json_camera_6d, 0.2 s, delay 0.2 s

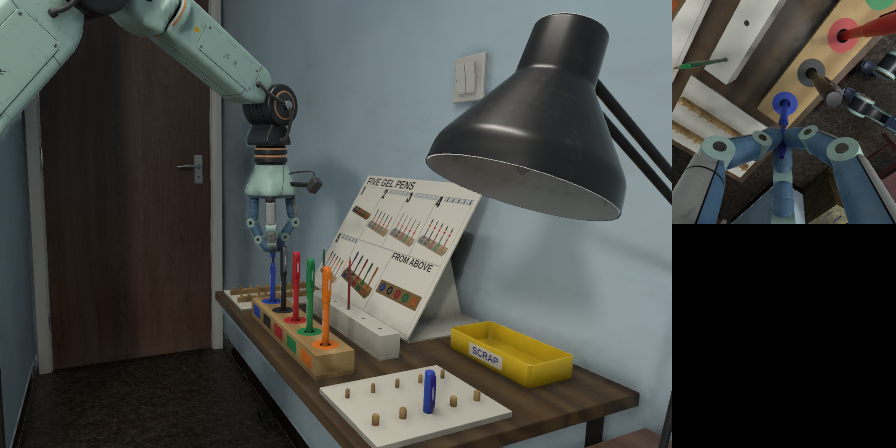R -118 39 939, 0 99 17, -83 9 -55, 4, tips 0 -11 146, 8 4 146, -9 4 146. Base. Camera 309, 2 -99 -13
{"arm": {"position": [-0.118, 0.039, 0.939], "rotation": [0.561, 0.140, -0.816, -0.828, 0.089, -0.554], "gripper": 0.004, "thumb": [0.000, -0.011, 0.146], "index": [0.008, 0.004, 0.146], "middle": [-0.009, 0.004, 0.146]}, "base": [0.000, 0.000, 0.000]}

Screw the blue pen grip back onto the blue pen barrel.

{"arm": {"position": [-0.118, 0.040, 0.939], "rotation": [0.561, 0.140, -0.816, -0.828, 0.089, -0.554], "gripper": 0.000, "thumb": [-0.001, 0.003, 0.138], "index": [-0.003, -0.003, 0.140], "middle": [0.004, -0.005, 0.138]}, "base": [0.000, 0.000, 0.000]}
